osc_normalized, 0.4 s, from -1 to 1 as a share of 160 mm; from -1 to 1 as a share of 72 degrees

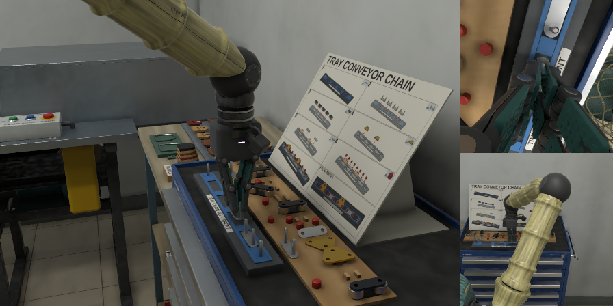R 706 -169 1019, 0 -1 -100, -99 -12 0, 5. Camera 569 -935 1400, 15 92 -35, 99 -17 -1

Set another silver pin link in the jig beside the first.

[-0.003, 0.000, -0.025, 0.000, 0.000, 0.000, 1.00]
